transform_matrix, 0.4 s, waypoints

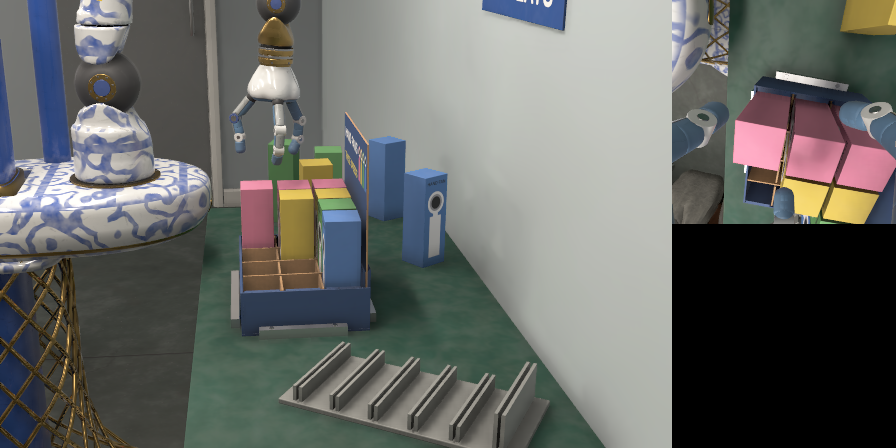R 334 -73 228, -8 0 -100, 91 -41 -7, 92, tips 0 -54 147, 47 27 147, -47 27 146. Base. Camera 195 -1552 569, 16 94 -31, 99 -17 0
matrix: 0.405 0.911 -0.078 0.334 0.914 -0.406 0.000 -0.073 -0.031 -0.071 -0.997 0.228; gripper: 0.092; thumb: 0.000 -0.054 0.147; index: 0.047 0.027 0.147; middle: -0.047 0.027 0.146
base: 0.000 0.000 0.000

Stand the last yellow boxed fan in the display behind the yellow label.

matrix: 0.814 0.579 -0.042 0.380 0.580 -0.815 0.003 -0.016 -0.032 -0.027 -0.999 0.225; gripper: 0.093; index: 0.048 0.028 0.147
